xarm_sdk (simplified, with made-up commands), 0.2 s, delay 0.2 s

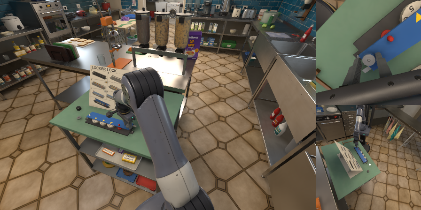R 573 59 51, 0 1 -100, 92 39 0, 33. Base. Camera 17 118 693, 67 -31 -67, -42 -91 0
arm.set_servo_cartesian([573.3, 58.7, 50.8, 180.0, -0.4, 113.2])
arm.set_gripper_position(258)
base.move(0.0, 0.0, 0.0)

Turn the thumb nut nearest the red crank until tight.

arm.set_servo_cartesian([573.3, 58.3, 51.2, 180.1, -0.4, 161.7])
base.move(0.0, 0.1, 0.0)
